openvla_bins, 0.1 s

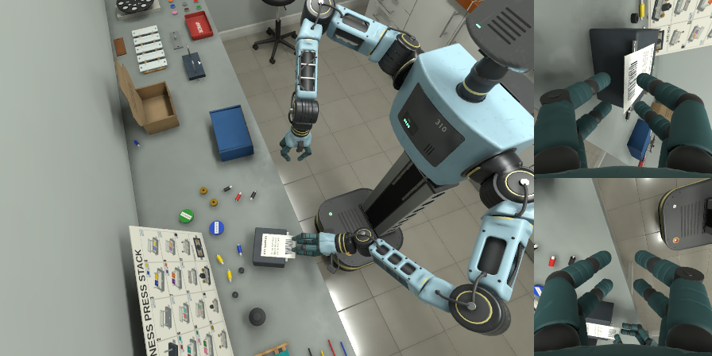R 96 -86 998, -7 48 88, 99 -4 10, 24, tips 18 -20 131, 19 20 131, -19 20 131, -19 -20 132. L 106 229 941, -87 16 46, -48 -42 -77, 26, tips 18 22 131, 19 -21 131, -19 -21 131, -19 21 131. Base. Camera 1883, -2 -45 -89

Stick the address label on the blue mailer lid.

128 128 128 128 128 128 55 128 128 128 128 128 128 128 128 128 128 128 128 125 128 128 128 128 128 49 128 125 128 128 132 128 128 132 128 128 124 128 128 128 128
